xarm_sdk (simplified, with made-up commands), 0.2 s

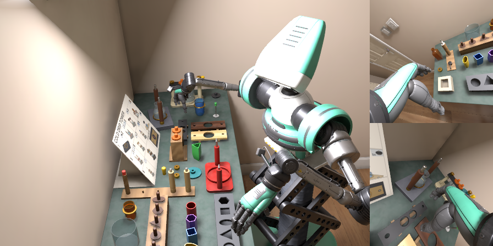R 284 -591 158, -1 -1 -100, 2 -100 1, 78, tips 15 0 125, 24 94 126, 7 93 126, -10 40 66, -21 39 60. L 473 375 307, 0 0 -100, -100 0 0, 96, tips 15 12 123, 21 -106 124, 4 -106 125, -12 -107 122, -28 -104 102. Base. Camera 951 1093 1226, -31 -78 -54, -91 42 -8
right.set_servo_cartesian([283.8, -591.0, 158.3, 179.5, 0.5, 1.2])
right.set_gripper_position(690)
right.move_thumb(14.6, 0.4, 124.9)
right.move_index(23.6, 93.5, 125.8)
right.move_middle(6.8, 93.0, 125.6)
right.move_ring(-9.9, 40.4, 66.3)
right.move_little(-21.2, 39.4, 59.7)
left.set_servo_cartesian([472.5, 374.8, 306.6, 179.8, -0.2, -90.0])
left.set_gripper_position(850)
left.move_thumb(15.1, 12.1, 123.1)
left.move_index(21.1, -105.7, 124.2)
left.move_middle(4.0, -106.2, 125.3)
left.move_ring(-12.5, -106.9, 121.5)
left.move_little(-28.1, -104.4, 102.2)
base.move(0.0, 0.0, 0.0)

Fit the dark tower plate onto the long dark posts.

right.set_servo_cartesian([282.6, -593.8, 156.6, 179.8, 0.4, 1.2])
right.move_thumb(14.7, 0.5, 124.9)
right.move_index(23.6, 93.7, 125.8)
right.move_middle(6.7, 93.2, 125.6)
right.move_ring(-9.9, 40.5, 66.3)
right.move_little(-21.0, 39.5, 59.7)
left.set_servo_cartesian([470.9, 371.0, 308.8, 179.9, 0.0, -90.0])
base.move(11.6, 25.4, 0.1)
